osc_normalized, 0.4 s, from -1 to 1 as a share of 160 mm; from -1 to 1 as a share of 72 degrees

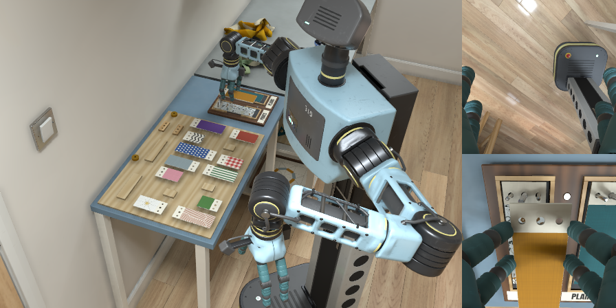R 69 -651 75, 1 1 -100, -65 -76 -1, 45, tips 19 -29 131, 19 32 131, -19 31 131, -19 -30 131. L 383 370 397, 0 0 -100, 0 -100 0, 112, tips 19 66 131, 19 -66 131, -19 -66 131, -19 66 131. Base. Camera 676 936 1288, -27 -69 -67, -94 35 2

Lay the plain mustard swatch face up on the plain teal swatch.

[-0.189, -0.289, -0.032, 0.000, 0.000, 0.000, 0.45, 0.000, 0.000, 0.000, 0.000, 0.000, 0.000, 0.000, 0.000, 0.000, 0.000, 0.000, 0.000, -0.001, -0.004, 0.002, 0.000, 0.000, 0.000, -1.00, 0.000, 0.000, 0.000, 0.000, 0.000, 0.000, 0.000, 0.000, 0.000, 0.000, 0.000, 0.000, 0.000, 0.000, 0.000]
